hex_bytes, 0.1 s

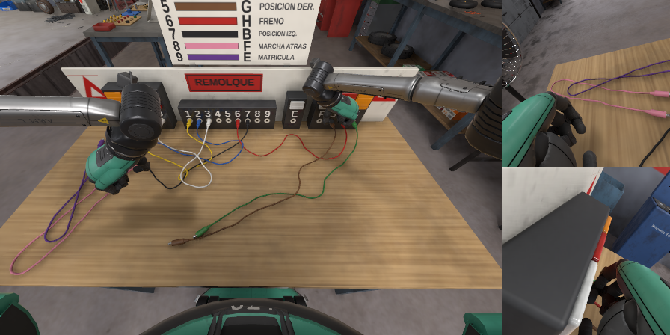R 291 392 496, 12 97 19, 99 -12 0, 9, tips 15 29 106, 18 62 108, 6 45 64, -10 42 56, -22 41 51. L -280 338 240, -11 96 24, 92 0 39, 13, tips 17 -27 107, 17 -67 108, 6 -44 74, -10 -40 66, -21 -39 60. Base. Head 0 46. Camera 451, 0 79 61, 100 0 0

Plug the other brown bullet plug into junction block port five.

72684374685382F72BE058077EC8007FF8137FD8007FD8148007FE81580080080075A8227FF873801676DCD8008008008008008008008008008008008008008008007FC7FE7FD800800
